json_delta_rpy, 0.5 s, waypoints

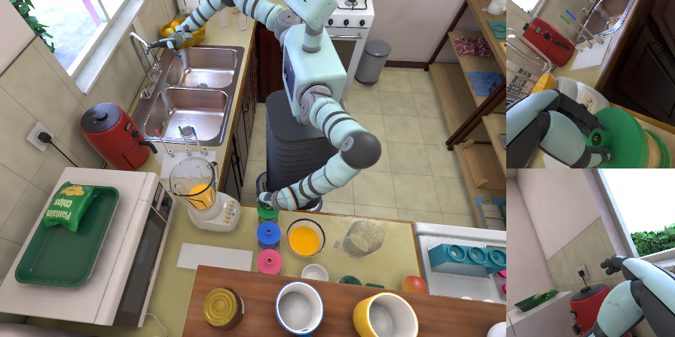R 584 -262 1274, 0 98 -19, 94 7 35, 81, tips 13 -31 89, 18 110 90, 3 110 91. L 228 437 1055, 5 6 -100, -81 59 0, 16, tips 11 -17 105, 19 -46 105, 5 -45 105. Base. Camera 289 850 2026, -3 -52 -85, -99 13 -5

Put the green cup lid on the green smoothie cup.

{"right": {"position": {"x": 0.7, "y": -0.7, "z": -0.7}, "thumb": {"thumb_x": 0.0, "thumb_y": 0.5, "thumb_z": 0.0}, "index": {"index_x": 0.1, "index_y": 0.0, "index_z": 0.0}, "middle": {"middle_x": -0.1, "middle_y": 0.7, "middle_z": 0.7}}, "left": {"position": {"x": -0.1, "y": -0.2, "z": -9.0}, "rotation": {"roll": 0.1, "pitch": 0.2, "yaw": 0.0}, "grip": 0.01, "thumb": {"thumb_x": 2.5, "thumb_y": -19.3, "thumb_z": -4.4}, "index": {"index_x": -1.1, "index_y": 9.1, "index_z": -3.7}, "middle": {"middle_x": 0.0, "middle_y": 7.0, "middle_z": -4.0}}}
